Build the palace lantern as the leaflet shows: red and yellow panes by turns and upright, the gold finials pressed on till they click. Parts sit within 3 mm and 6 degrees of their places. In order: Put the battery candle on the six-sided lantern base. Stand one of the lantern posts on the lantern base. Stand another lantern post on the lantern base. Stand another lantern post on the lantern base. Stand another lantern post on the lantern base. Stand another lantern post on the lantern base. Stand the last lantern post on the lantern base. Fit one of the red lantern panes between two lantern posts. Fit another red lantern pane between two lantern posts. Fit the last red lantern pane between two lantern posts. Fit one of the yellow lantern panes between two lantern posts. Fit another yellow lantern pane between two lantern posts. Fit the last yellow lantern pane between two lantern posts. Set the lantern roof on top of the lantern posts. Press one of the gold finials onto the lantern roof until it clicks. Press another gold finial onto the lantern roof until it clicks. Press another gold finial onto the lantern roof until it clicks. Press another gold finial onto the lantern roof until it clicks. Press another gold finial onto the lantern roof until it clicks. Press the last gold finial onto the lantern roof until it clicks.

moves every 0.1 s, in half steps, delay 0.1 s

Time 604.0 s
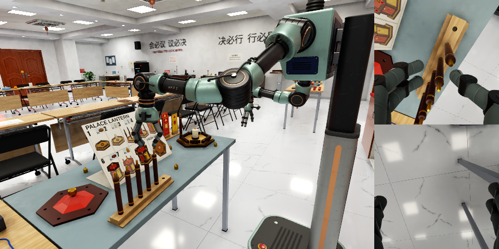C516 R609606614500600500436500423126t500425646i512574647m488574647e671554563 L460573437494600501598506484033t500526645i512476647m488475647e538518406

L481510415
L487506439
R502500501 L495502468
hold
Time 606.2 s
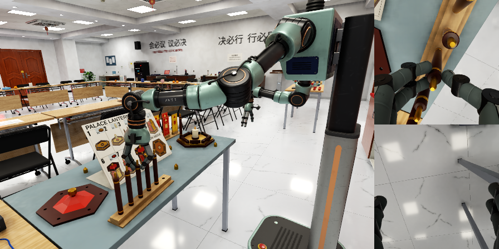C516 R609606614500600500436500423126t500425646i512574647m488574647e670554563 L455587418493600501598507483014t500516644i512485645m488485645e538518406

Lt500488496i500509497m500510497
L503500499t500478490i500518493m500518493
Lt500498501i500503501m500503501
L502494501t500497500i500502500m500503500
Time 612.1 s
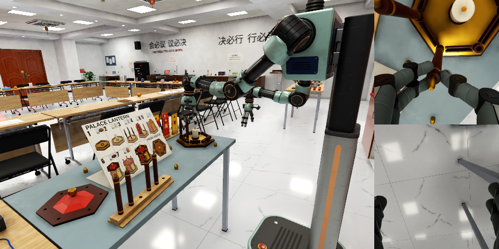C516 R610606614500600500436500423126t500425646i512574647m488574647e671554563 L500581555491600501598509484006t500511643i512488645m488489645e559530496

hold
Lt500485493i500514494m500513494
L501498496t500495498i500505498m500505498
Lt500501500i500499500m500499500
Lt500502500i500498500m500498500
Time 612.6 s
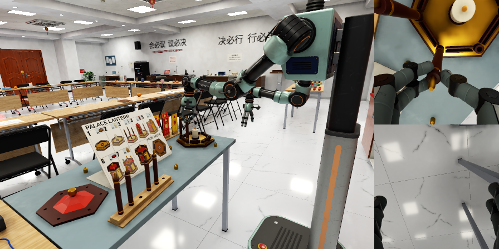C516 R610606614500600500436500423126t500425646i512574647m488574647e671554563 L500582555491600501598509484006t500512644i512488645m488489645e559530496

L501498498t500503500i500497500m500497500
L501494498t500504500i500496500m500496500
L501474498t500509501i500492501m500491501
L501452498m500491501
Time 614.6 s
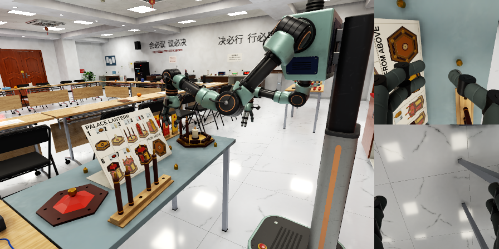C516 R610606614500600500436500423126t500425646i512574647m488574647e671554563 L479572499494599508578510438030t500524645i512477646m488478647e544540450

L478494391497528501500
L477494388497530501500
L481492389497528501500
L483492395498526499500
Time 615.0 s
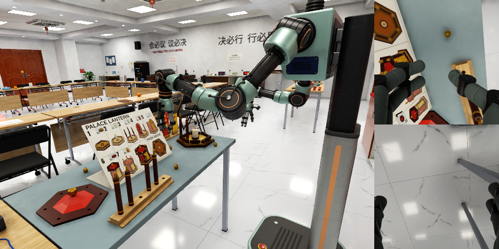C516 R609606614500600500436500423126t500425646i512574647m488574647e671554563 L474571476494600508563509423030t500524645i512477646m488478647e540534427

L488492414498522499500
L491494441499516502500
L496496471
hold
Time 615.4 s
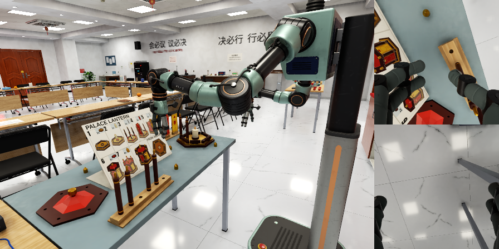C516 R609606614500600500436500423126t500425646i512574647m488574647e671554563 L471570458495600507550509414030t500524645i512477646m488478647e540525411

hold
hold
hold
hold
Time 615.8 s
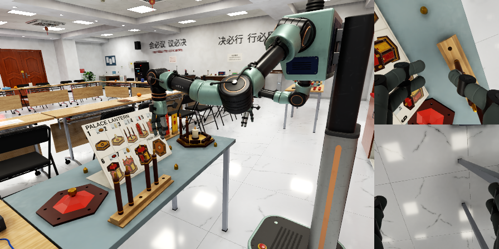C516 R609606614500600500436500423126t500425646i512574647m488574647e670554563 L471570457495600507549509413030t500524645i512477646m488478647e540524409

L506498500
hold
hold
hold
B496499495
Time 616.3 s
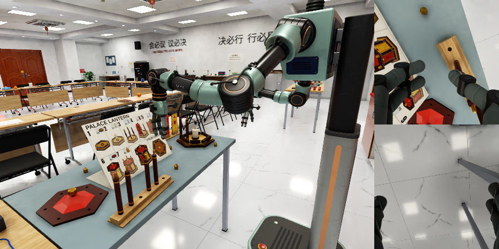C516 R609606614500600500436500423126t500425646i512574647m488574647e670554563 L471570457495600507549509414030t500524645i512477646m488478647e540524409

B485497481
L504496500500500500500 B471495462
B461494448
B459493447
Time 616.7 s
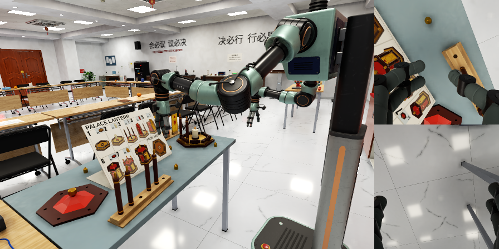C516 R625606613501600500431500428126t500425646i512574647m488574647e680554559 L475571467496600508543508410030t500524645i512477646m488478647e541524412

B466494457
B480496474
hold
hold
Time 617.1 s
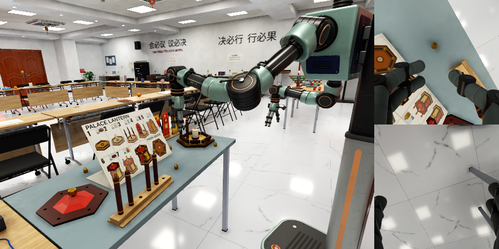C516 R652605607499600500424499435126t500425646i512574647m488574647e701554547 L489569477496600508533509406030t500524645i512477646m488478647e546525419

hold
hold
hold
hold
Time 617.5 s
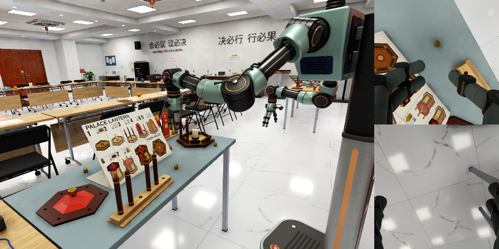C516 R648606609500600500424500435126t500425646i512574647m488574647e700554548 L485571478497600508534508406030t500524645i512477646m488478647e545525419

hold
hold
hold
hold
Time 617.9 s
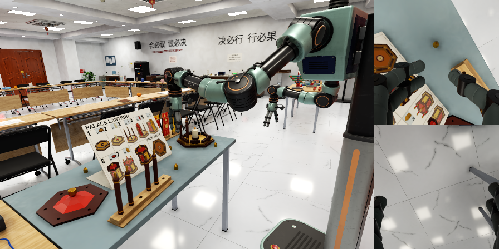C516 R649606608500600500424500435126t500425646i512574647m488574647e701554548 L486570478496600508534509406030t500524645i512477646m488478647e545524419

L492498477t500502500i500498500m500497500
L479500455498500499500
L463506430497500497500
L454510414497502497500m500499500
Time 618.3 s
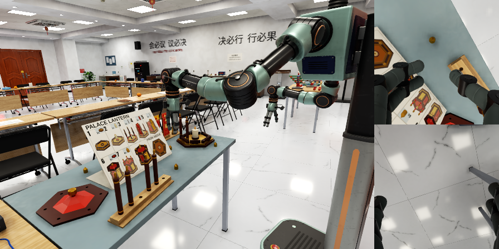C516 R650606608500600500424500435126t500425646i512574647m488574647e701554548 L483571472497600507534508406033t500526645i512476646m488475647e545522416

L450510403
L452508404498500499500
L454508403
L460508409
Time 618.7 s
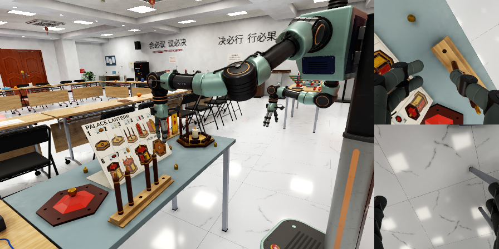C516 R649606608500600500424500435126t500425646i512574647m488574647e701554548 L473573453499600506533506406034t500526645i512475646m488475647e543514410

L470506428501500503500
L479504449
L491502473
L499498491
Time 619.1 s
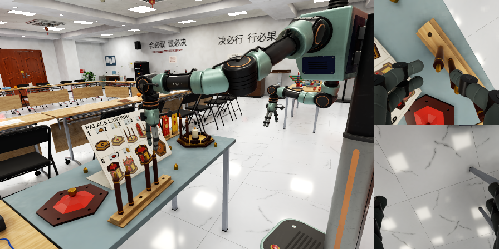C516 R649606608500600500424500435126t500425646i512574647m488574647e701554548 L466575439498600507533507406034t500526645i512475646m488475647e542510407

hold
L504496501499498502500
hold
hold
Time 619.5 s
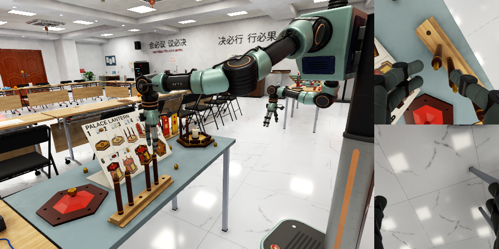C516 R649606608500600500424500435126t500425646i512574647m488574647e701554548 L466575439498600506534506406034t500526645i512475646m488475647e542510407

hold
hold
hold
L504496501
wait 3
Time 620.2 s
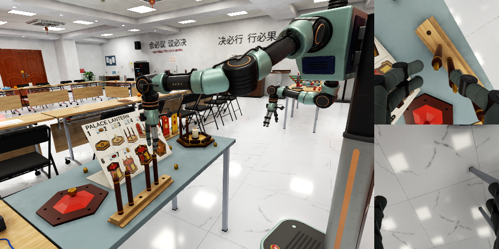C516 R649606608500600500424500435126t500425646i512574647m488574647e701554548 L466575439498600506534507406034t500526645i512475646m488475647e542510407

L503526499500502500500t500495500i500505500m500505500
L503552499
L504560500t500495500m500505500
L503542499t500497499m500503499
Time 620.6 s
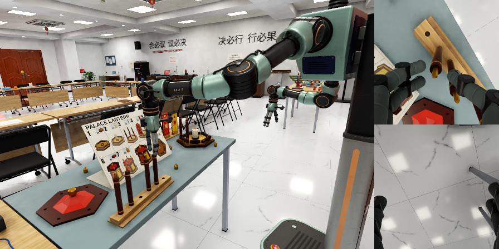C516 R649606608500600500424500435126t500425646i512574647m488574647e701554548 L466582439498600506533507406026t500522645i512479646m488479647e542513409

L503522499t500489496i500508497m500509497
Lt500496499i500503499m500504499
L504498500t500489496i500508497m500509497
Lt500505503i500497502m500497502
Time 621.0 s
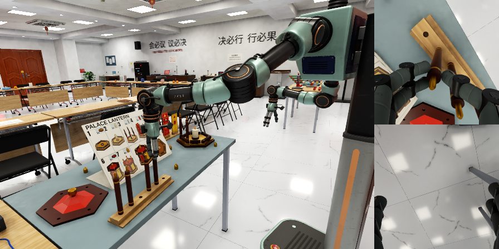C516 R649606608500600500424500435126t500425646i512574647m488574647e701554548 L466587439498600506533507406013t500515643i512484645m488485645e543516412

Li500498502m500498502
Lt500499500i500501500m500501500
L503500499t500485494i500511496m500511496
Lt500499500i500500501m500500501
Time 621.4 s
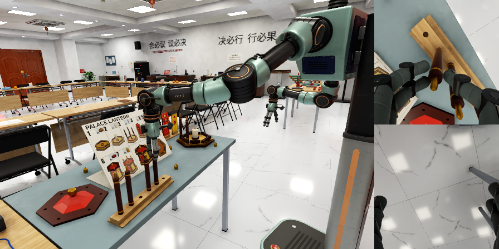C516 R649606608500600500424500435126t500425646i512574647m488574647e701554548 L466587439498600506533506406014t500516645i512484646m488485646e543516412

Li500498501m500498501
L504484500t500494498i500506498m500505498
L504468500t500482492i500515494m500514494
L504458506t500476488i500519492m500519492
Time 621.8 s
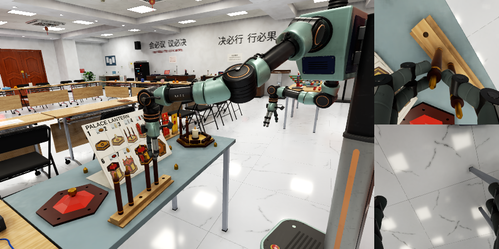C516 R649606608500600500424500435126t500425646i512574647m488574647e701554548 L466586439498600506533506406009t500513644i512486645m488488645e543516412

L507462516498500499500m500516493
L516470543499500497500i500519492m500515494
L525476574499502497500
L533484597499504497500
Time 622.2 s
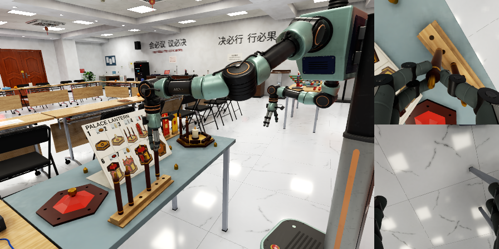C516 R649606608500600500424500435126t500425646i512574647m488574647e701554548 L468579445499600505533505406005t500511644i512486645m488490645e542514411

L538488605499504497500
L542490607
L547490611501502498500
L550492609
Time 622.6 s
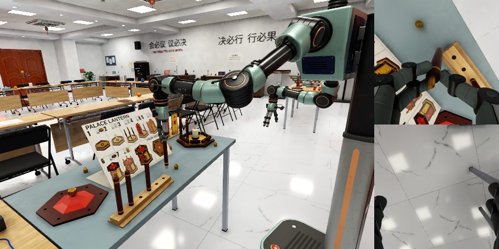C516 R649606608500600500424500435126t500425646i512574647m488574647e701554548 L475577466500600505531504405005t500511644i512486645m488490645e543522420

L550494608500502500500
L551494606
L551496606
L552496604
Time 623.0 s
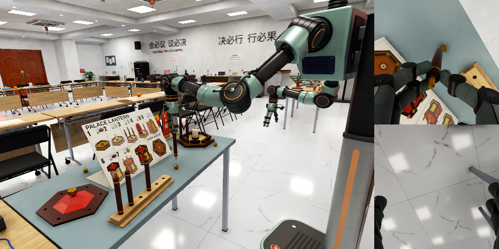C516 R649606608500600500424500435126t500425646i512574647m488574647e701554547 L485576488501600505530504405005t500511644i512486645m488490645e546531435

L554496603
L557494602503498499500
L558494600
L557494597
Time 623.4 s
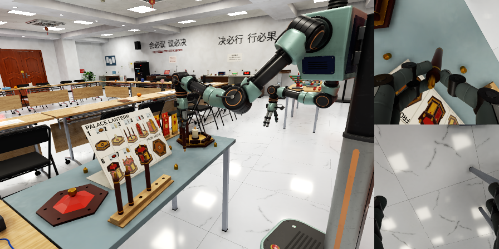C516 R649606608500600500424500435126t500425646i512574647m488574647e701554547 L495576510501600505531505405005t500511644i512486645m488490645e551537453

L560494600500498500500
L562492599
L560490599
L561492597502498501500
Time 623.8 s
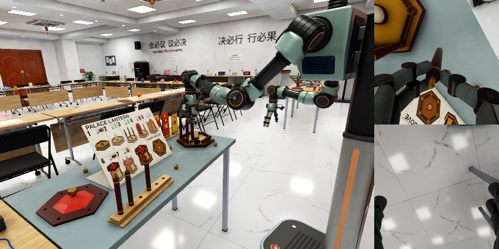C516 R649606608500600500424500435126t500425646i512574647m488574647e701554547 L507575531501600505532505405005t500511644i512486645m488490645e559538471

L563492597
L566490594
L565488592
L569492593501498503500
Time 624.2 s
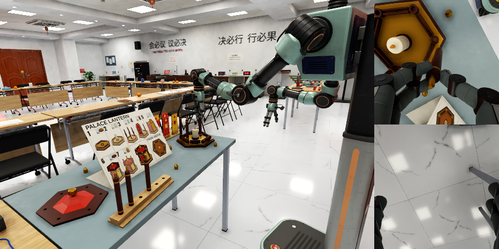C516 R649606608500600500424500435126t500425646i512574647m488574647e701554547 L520573551501600506533505406005t500511644i512486645m488490645e568536487

L569494593
L561498580500500504500
L551502563
L533510536501500503500
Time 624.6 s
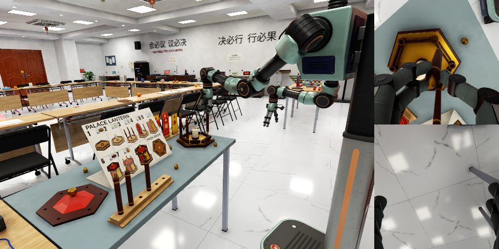C516 R650606609500600500424500435126t500425646i512574647m488574647e701554547 L533573570499600505533505406005t500511644i512486645m488490645e577529500

L517516517
L506514502
hold
hold
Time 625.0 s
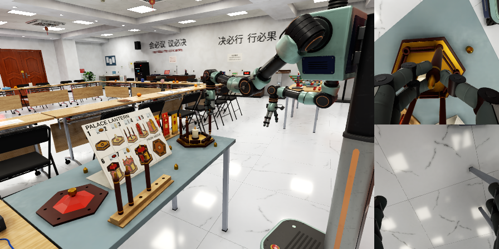C516 R650606608500600500424500435126t500425646i512574647m488574647e701554547 L536576574498600506534506406005t500511644i512486645m488490645e579527503

Li500520491m500514494
hold
L500498496
L498500495
L498500495
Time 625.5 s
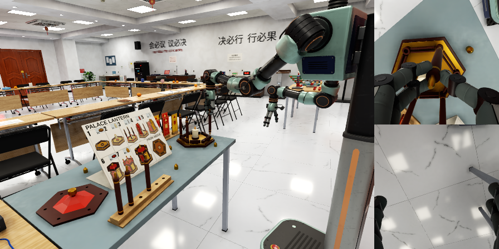C516 R650606608500600500424500435126t500425646i512574647m488574647e701554547 L536576573498600506534506406005t500511644i512487645m488490645e579527503

hold
hold
L500500494502500501500
L500502494506500500500
L500502494
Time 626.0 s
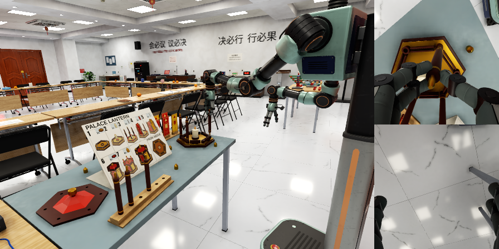C516 R650606608500600500424500435126t500425646i512574647m488574647e701554547 L535576573498600506534507406005t500511644i512487645m488490645e579528502

L500502496
L501504498
L501508498
L501510498
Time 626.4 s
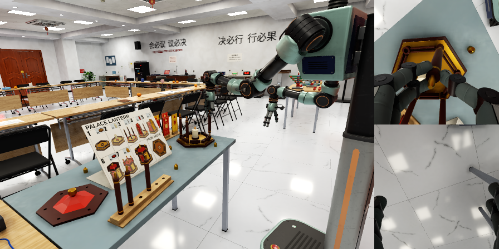C516 R650606608500600500424500435126t500425646i512574647m488574647e701554547 L535577572498600509534509406005t500511644i512487645m488490645e580530501

L501514496
L501518496
L501518496
L501512496
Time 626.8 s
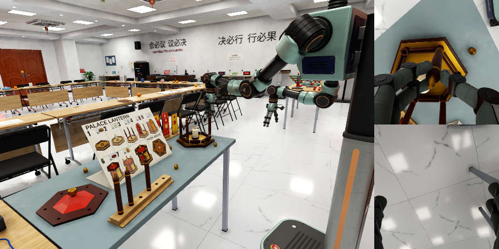C516 R650606608500600500424500435126t500425646i512574647m488574647e701554547 L535581573498600509533509406005t500511644i512487645m488490645e580530501

hold
L499500497
hold
Lt500484492i500516493m500510496
L501498498t500495498i500505498m500504499
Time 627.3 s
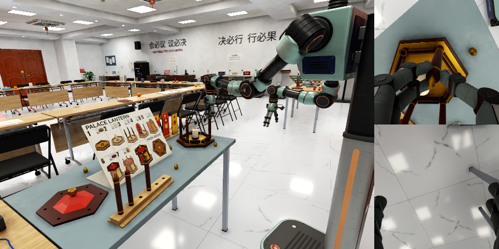C516 R650606608500600500424500435126t500425646i512574647m488574647e701554547 L535582573498600509534509406005t500511644i512486645m488491645e580530501

Lt500501500i500499500m500499500
Lt500502500i500498500m500498500
Lt500503500i500497500m500497500
Lt500504500i500497500m500496500
L501494496t500512501i500490500m500487501
L501472496m500487501
L501450498i500494501m500490501
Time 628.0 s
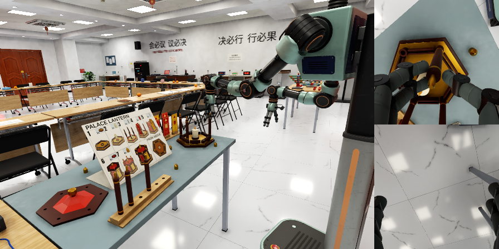C516 R650606608500600500424500435126t500425646i512574647m488574647e701554547 L535582573498600508534509406018t500518644i512481646m488485645e580530501

L501438498
L498446495
L486460482
L470478462499500497500
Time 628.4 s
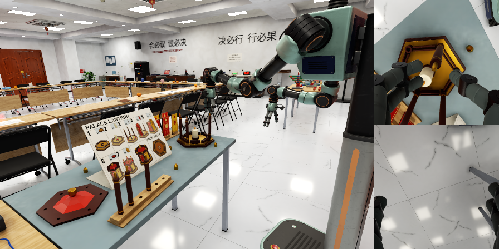C516 R650606608500600500424500435126t500425646i512574647m488574647e701554547 L535573573498600509533509406033t500525645i512475647m488475646e580529502

L449492437
L434500416499502497500
L429506406
L428508403499502497500
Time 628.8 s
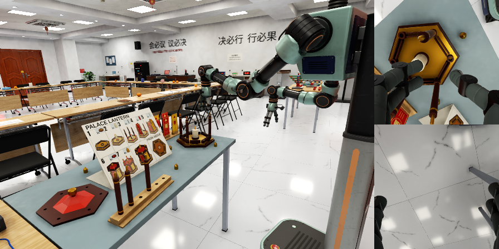C516 R650606609500600500424500435126t500425646i512574647m488574647e701554547 L526569562499600508533508406034t500526645i512475647m488475646e574532495

L434508406499502497500
L434508404498502499500
L435508402498504499500
L437506403
